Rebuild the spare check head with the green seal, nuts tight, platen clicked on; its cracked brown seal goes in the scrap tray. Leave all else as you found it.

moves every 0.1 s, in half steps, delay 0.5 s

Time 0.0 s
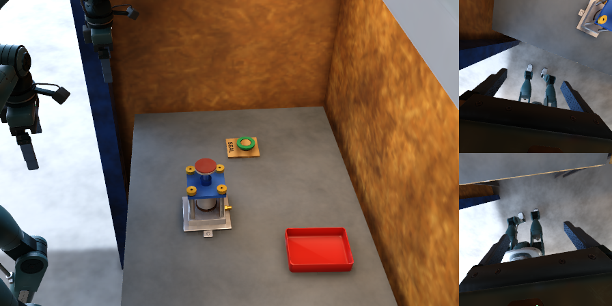C541 R399689467500600499521499402110e389646394 L422691552500600500520499402110e365640602

hold
B500497500
B500490500
B500482500
B500477500
B500477500
B500483500
B500492500
B505497496
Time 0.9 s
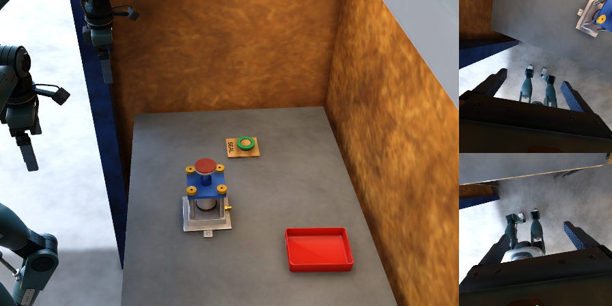C541 R400689462500600499521499402110e390646390 L423691547500600499520499402110e365640598

B516496487
B528491477
B539487467
B548483460
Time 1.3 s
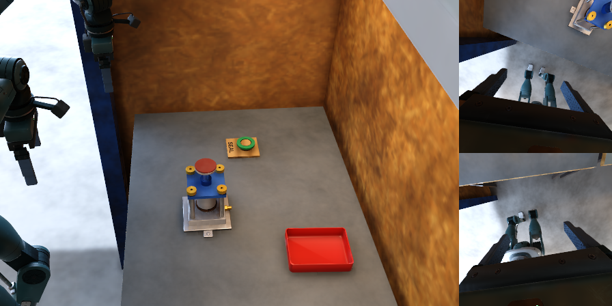C541 R402689455500600500520500402110e391646382 L424691540500600500520500402110e367640591

B555480454
B559477450
B560476448
B560477448
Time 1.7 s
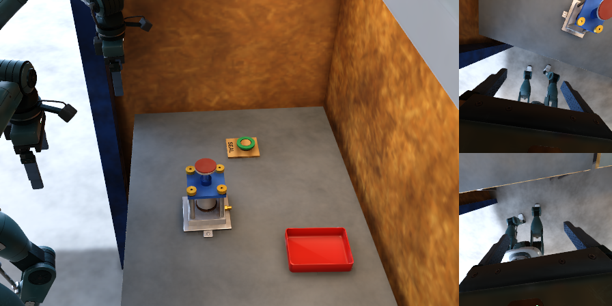C541 R410689450501600499514499401110e396646377 L438691533500600499514499401110e384640586

B557479451
B551481456
B543484463
B534488471
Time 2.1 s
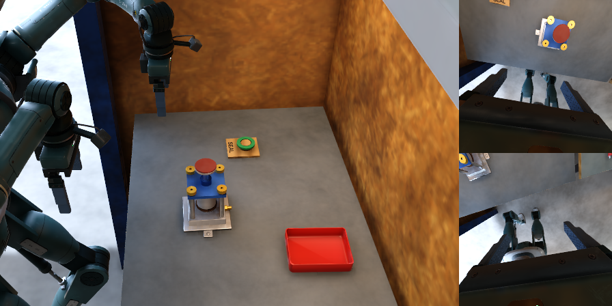C541 R430689432500600499500499400110e405646362 L470691510500600499500499400110e424640571

B523492480
B511496490
hold
hold
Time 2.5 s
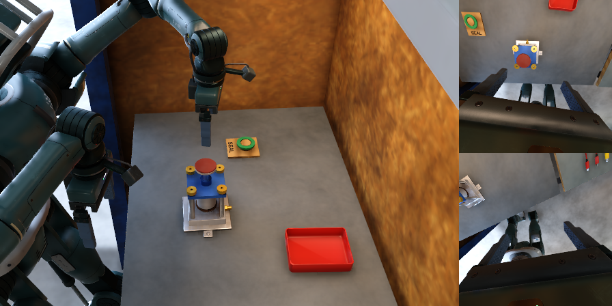C541 R446689413500600500486500401110e411646347 L496691485500600500486500401110e458640552

hold
hold
hold
hold
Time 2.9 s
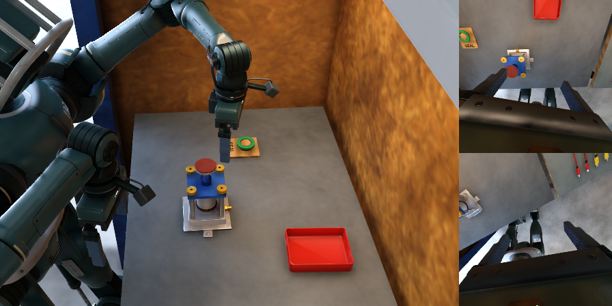C541 R449689407500600500483500402110e413646343 L502691478500600500482500402110e467640545

hold
L487504515500494500466
L474512531500488500500
L463528546500486500500
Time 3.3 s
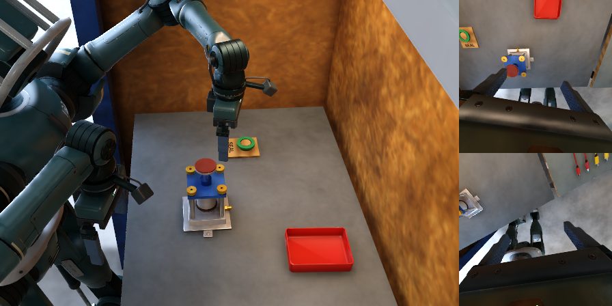C541 R449689408500600499483499402110e412646343 L502691478500600500483500402110e467640546

L457546551500486500500
L455558554500486500500
L457562553500486500500e473522560
L458564551500486502500
L461562544500486502500
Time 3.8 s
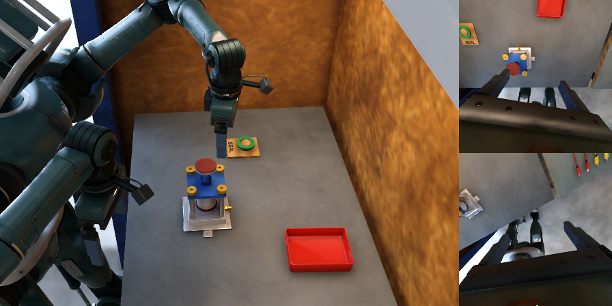C541 R449689408500600499483499402110e413646343 L498693482500600499488500401090e465641553

L471556534500486500500
L482544521502488500500
L492526510502492500500
hold
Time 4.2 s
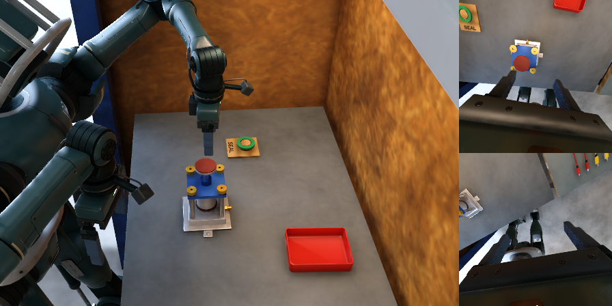C541 R449689408500600499483499402110e413646343 L489705494501600500499500400076e459646566

hold
hold
hold
L509508502
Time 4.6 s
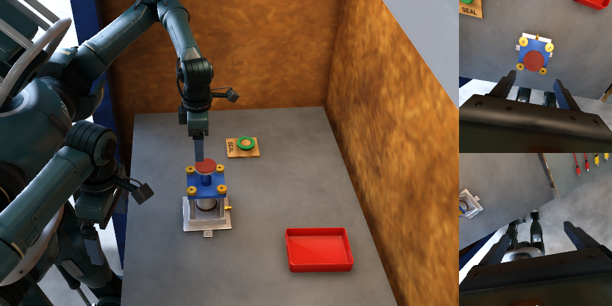C541 R449689408500600499483499402110e413646343 L483716500500600500508500400076e457651571

L516516507499500502500
L521520510
L520520508
L511534504
L502548501e509512496
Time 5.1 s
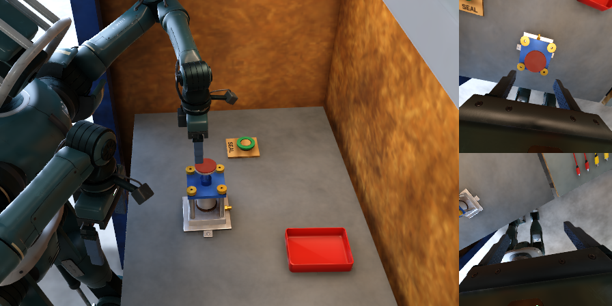C541 R449689408500600499483499402110e413646343 L484718501500600500509500400076e458651571

L498556500e509512496
L500554500e511512493
L500538500e508514498
L500518500e504508499
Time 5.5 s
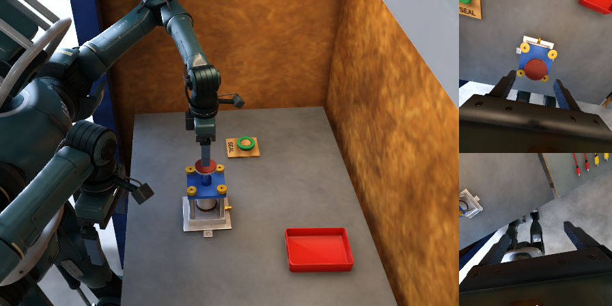C541 R449689408500600499483499402110e413646343 L488724502499600500509500400076e459654571

L500506500
L500502500
hold
hold
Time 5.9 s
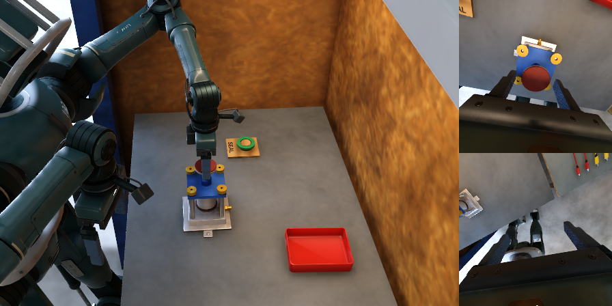C541 R449689408500600499483499402110e413646343 L488733502499600500509500400076e461657570

hold
L502500500500500500460
L502500500500500500460
L501500498500500500460
L500500498500500500460
L500500500500500500460
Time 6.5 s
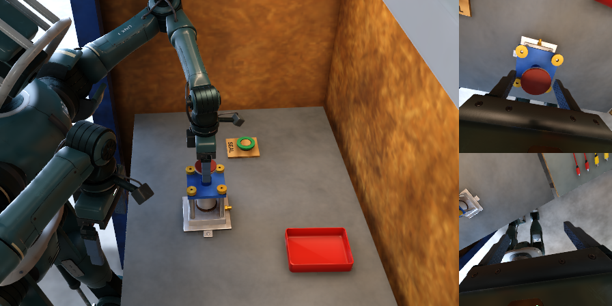C541 R449689408500600499483499402110e413646343 L488734502499600500509500400076e461657570

L500500500500500500490
L500500500500500500490
L500500500500500500490
hold
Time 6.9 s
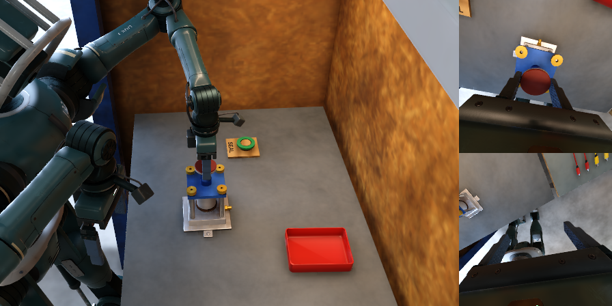C541 R449689408500600499483499402110e413646343 L488734502499600500509500400055e461657570

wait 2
L500482500
L500464500
L500454500
L500454500
L500454500
L500458500
L501470498
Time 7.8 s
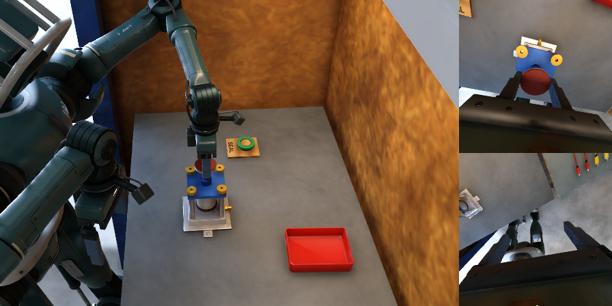C541 R449689408500600499483499402110e413646343 L488730502499600500509500400055e461656570

L498492500
L500502500
hold
L499500496
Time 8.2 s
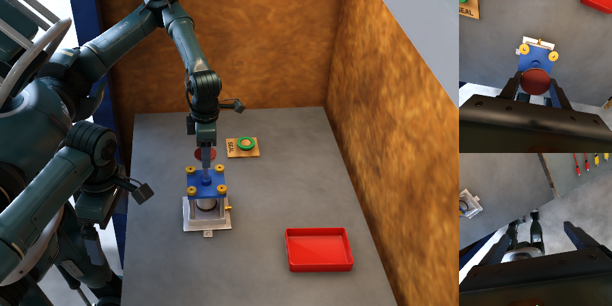C541 R449689408500600499483499402110e413646343 L488721502500600499509499400055e459654571

L497498478
L494498456e521482466
L488518433e536482444
L485542419e547492429
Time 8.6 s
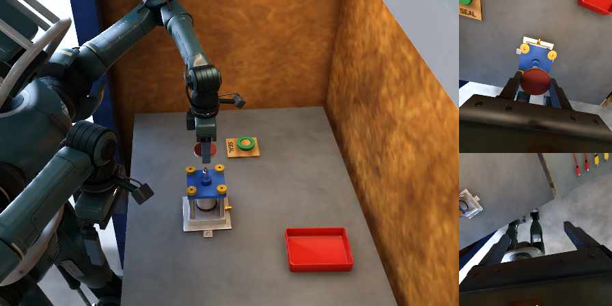C541 R449689408500600499483499402110e413646343 L488720502499600500509500400055e458653571

L485562417498500500500e550504423
L486572421e548518423
L487578429
L489586435
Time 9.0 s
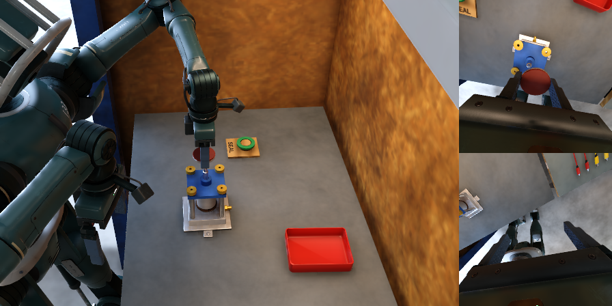C541 R449689408500600499483499402110e413646343 L486721494499600500509500400055e463651564

L491592445
L491596453
L494600464e523552441
L496602474
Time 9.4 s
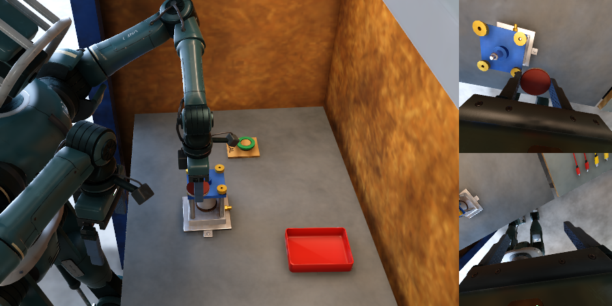C541 R449689408500600499483499402110e413646343 L483736477499600500509500400055e474654547

L498592484
L498578492
L499554496
L500532500
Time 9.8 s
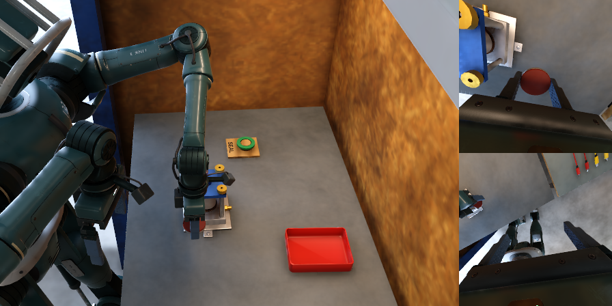C541 R449689408500600499483499402110e413646343 L481759465499600500509500400055e480665532

L500514500
hold
hold
L500504500500500500513
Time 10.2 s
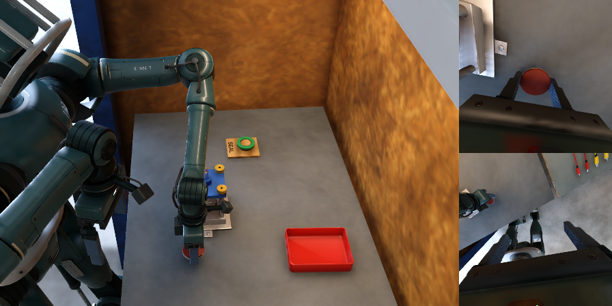C541 R449689408500600499483499402110e413646343 L481773464499600499509499400055e482675526

hold
hold
hold
L500494500
L500476500
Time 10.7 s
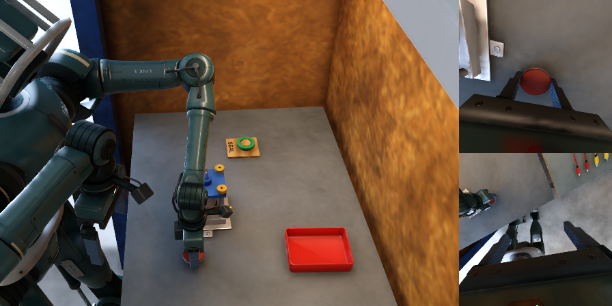C541 R449689408500600499483499402110e413646343 L481775464499600499509499400056e482676526

L500458500
L500468500
hold
hold
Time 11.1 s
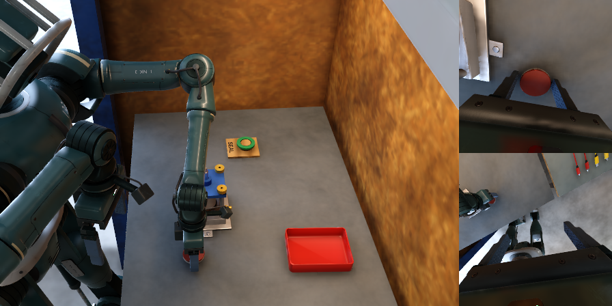C541 R449689408500600499483499402110e413646343 L481775464499600499509499400068e482676526

hold
L500468502500518500471
L499434504500538500500
L499410513500556500500e487440534
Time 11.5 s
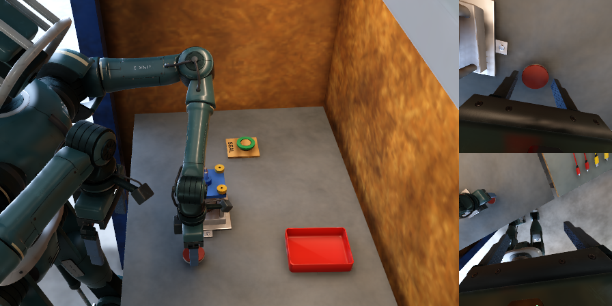C541 R449689408500600499483499402110e413646343 L481769464499600499509499400068e482673527

L498404527500570500500e482440545
L498408546500578500500e476450563
L494420563500580500500e469464579
L492440582500580500500e462476591
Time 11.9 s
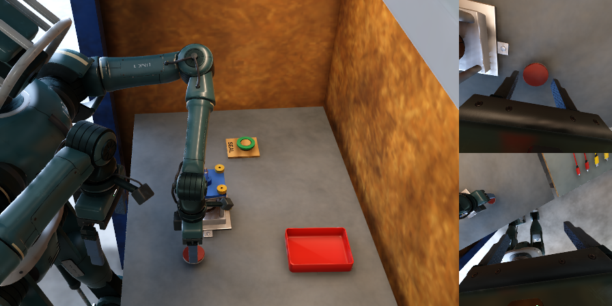C541 R449689408500600499483499402110e413646343 L481762464499600499496499400057e481669529

L492460590500580500500
L494490581502580500500
L496514563502574500500
L496532536502548501500
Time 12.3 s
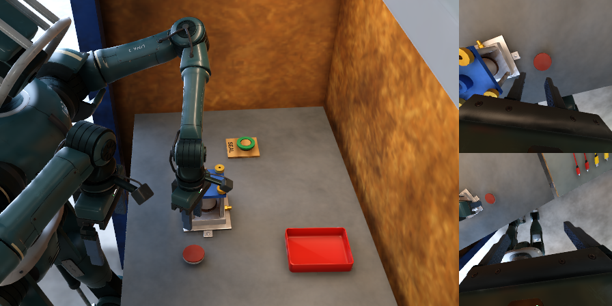C541 R449689408500600499483499402110e413646343 L480743473500600499444499417039e476658543

L499538513
L500528502500504500500
hold
hold
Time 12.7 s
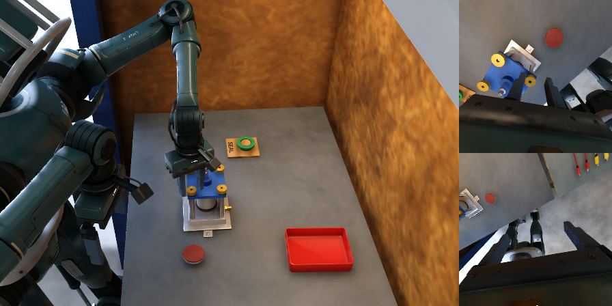C541 R449689408500600499483499402110e413646343 L479740491500600499406499466039e468659561

hold
hold
L500500500500500500461
L501500498
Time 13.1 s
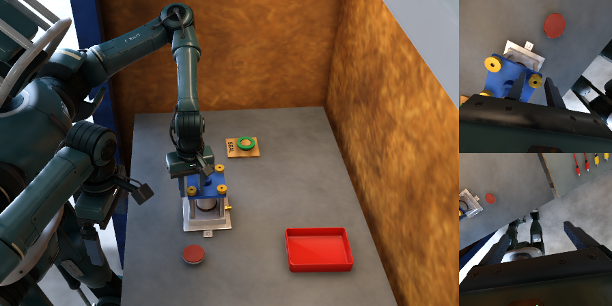C541 R449689408500600499483499402110e413646343 L479745492499600499405499470039e469662561

hold
hold
hold
hold
L500500500500454500500e499492496
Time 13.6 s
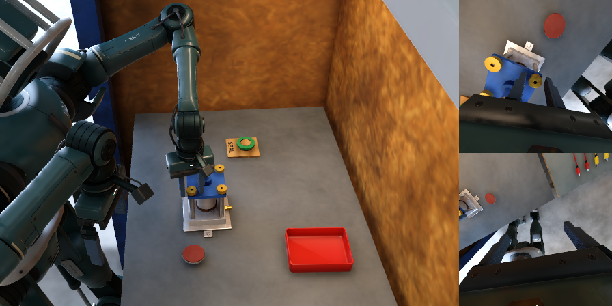C541 R449689408500600499483499402110e413646343 L479745491499600499405499470025e469662561

L500500500500406500500
L500500500500388502500
L500500500500388502500e501494496
L500500500500388502500
L500500498500388500500
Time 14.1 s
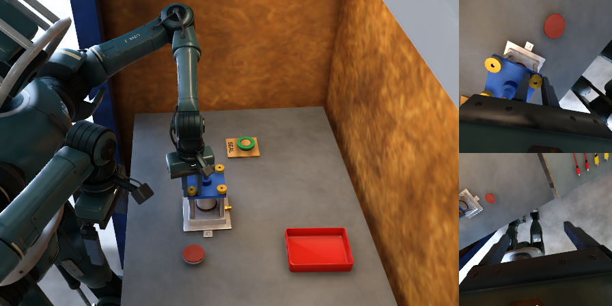C541 R449689408500600499483499402110e413646343 L479745491499600499406499466024e469661561

L498500499500388500500e500494498
L498500499500388500500
L497500497500388502500
L499500496500388502500e501494496
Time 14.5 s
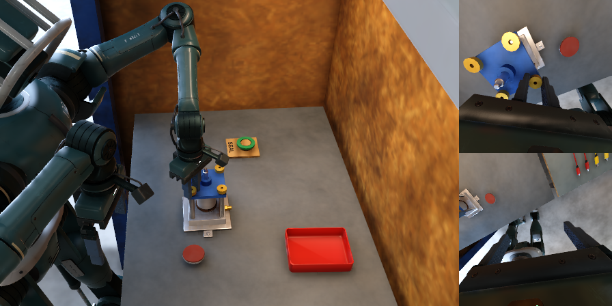C541 R449689408500600499483499401110e413646343 L479745492499600499460499408024e469660560

L499500496500388500500
L501500498500388500500e499492496
L501500496500388500500
L501500496500388500500
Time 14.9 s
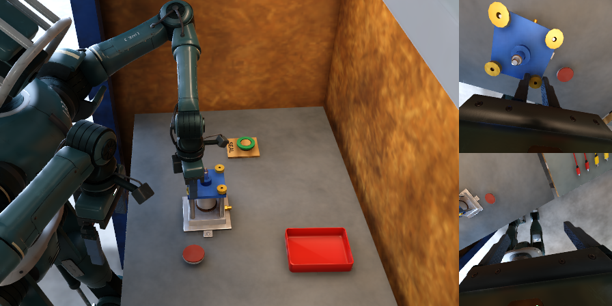C541 R449689408500600499483499402110e413646343 L479745492499600500550500414024e469659560

L501500496500388500500e501492496
L501500496500388500500e502502500
L501500498500388500500
L501500498500386500500
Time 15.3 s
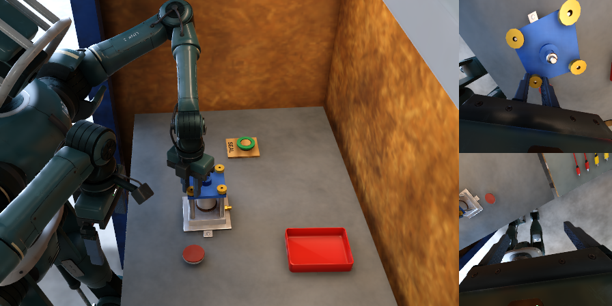C541 R449689408500600499483499402110e413646343 L479745492499600500595501469023e469658560

L501500498500388500500
L501502498500388500500
L501502498500388500500
L501502498500388500500
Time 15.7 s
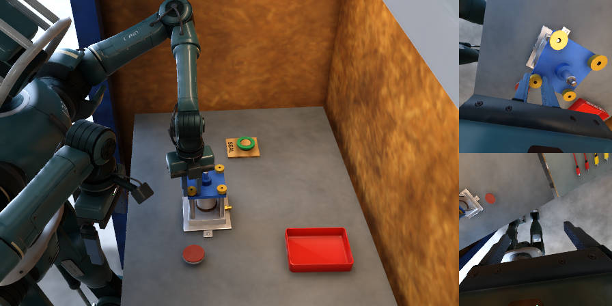C541 R449689408500600499483499402110e413646343 L479745492499600500587501549023e469658560

L501502498500388500500e501492494
L501502498500388500500
L501502498500388500500
L501502498500388500500e501494494
